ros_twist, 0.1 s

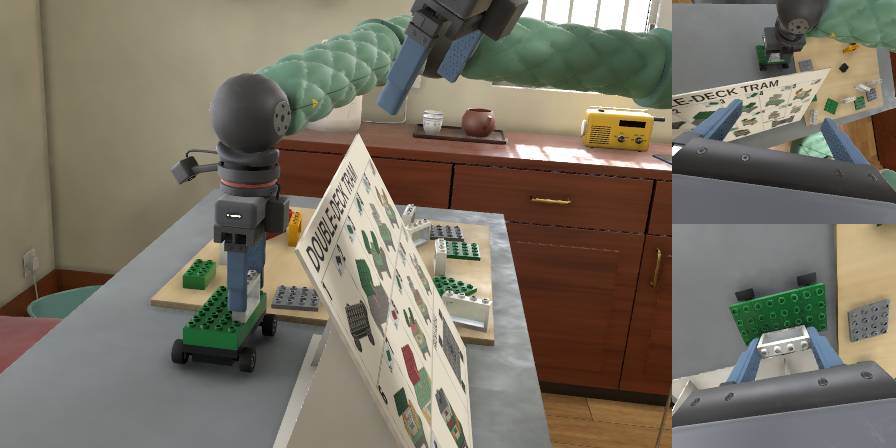R 942 161 82, 0 0 -100, -33 -94 0, 63. L 789 306 349, 26 -43 -87, -67 -73 16, 110. Base. Camera 996 1032 440, -17 -94 -30, -99 16 5

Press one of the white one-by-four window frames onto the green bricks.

right_twist: {linear: {x: 0.000, y: 0.000, z: 0.000}, angular: {x: 0.00, y: 0.00, z: 0.00}}
right_gripper: {position: 0.051}
left_twist: {linear: {x: 0.000, y: 0.000, z: 0.000}, angular: {x: 0.00, y: 0.00, z: 0.00}}
left_gripper: {position: 0.110}
cmd_vel: {linear: {x: 0.000, y: 0.000}, angular: {z: 0.00}}
